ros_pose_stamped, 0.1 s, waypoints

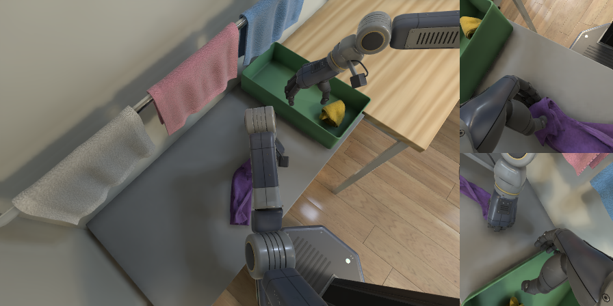R 449 -289 159, -15 -2 -99, 81 57 -14, 73, tips 15 2 124, 21 91 125, 4 91 125, -13 91 122, -27 90 109. L 443 -92 27, 10 43 -90, 35 83 44, 31, tips 16 -24 124, 21 -69 125, 4 -71 125, -13 -68 122, -28 -70 109. Camera 315 171 775, 28 -28 -92, -74 -67 -3
right_pose: {position: {x: 0.4494, y: -0.2891, z: 0.1589}, orientation: {x: -0.461, y: -0.884, z: 0.046, w: 0.063}}
right_gripper: {position: 0.0735}
right_thumb: {thumb_x: 0.0150, thumb_y: 0.0023, thumb_z: 0.1243}
right_index: {index_x: 0.0213, index_y: 0.0907, index_z: 0.1252}
right_middle: {middle_x: 0.0037, middle_y: 0.0909, middle_z: 0.1252}
right_ring: {ring_x: -0.0130, ring_y: 0.0914, ring_z: 0.1217}
right_little: {little_x: -0.0271, little_y: 0.0898, little_z: 0.1089}
left_pose: {position: {x: 0.4435, y: -0.0923, z: 0.0267}, orientation: {x: 0.183, y: 0.956, z: 0.227, w: 0.009}}
left_gripper: {position: 0.0311}
left_thumb: {thumb_x: 0.0155, thumb_y: -0.0238, thumb_z: 0.1241}
left_index: {index_x: 0.0211, index_y: -0.0689, index_z: 0.1253}
left_middle: {middle_x: 0.0040, middle_y: -0.0710, middle_z: 0.1250}
left_ring: {ring_x: -0.0126, ring_y: -0.0684, ring_z: 0.1217}
left_little: {little_x: -0.0277, little_y: -0.0705, little_z: 0.1094}

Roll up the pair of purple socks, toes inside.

right_pose: {position: {x: 0.4493, y: -0.2891, z: 0.1589}, orientation: {x: -0.458, y: -0.886, z: 0.044, w: 0.062}}
right_gripper: {position: 0.0739}
right_thumb: {thumb_x: 0.0150, thumb_y: 0.0020, thumb_z: 0.1243}
right_index: {index_x: 0.0213, index_y: 0.0897, index_z: 0.1251}
right_middle: {middle_x: 0.0037, middle_y: 0.0904, middle_z: 0.1252}
right_ring: {ring_x: -0.0130, ring_y: 0.0909, ring_z: 0.1217}
right_little: {little_x: -0.0276, little_y: 0.0926, little_z: 0.1079}
left_pose: {position: {x: 0.4434, y: -0.0914, z: 0.0266}, orientation: {x: 0.186, y: 0.955, z: 0.229, w: 0.014}}
left_gripper: {position: 0.0248}
left_thumb: {thumb_x: 0.0146, thumb_y: -0.0268, thumb_z: 0.1241}
left_index: {index_x: 0.0211, index_y: -0.0644, index_z: 0.1253}
left_middle: {middle_x: 0.0040, middle_y: -0.0670, middle_z: 0.1250}
left_ring: {ring_x: -0.0126, ring_y: -0.0650, ring_z: 0.1217}
left_little: {little_x: -0.0277, little_y: -0.0670, little_z: 0.1094}
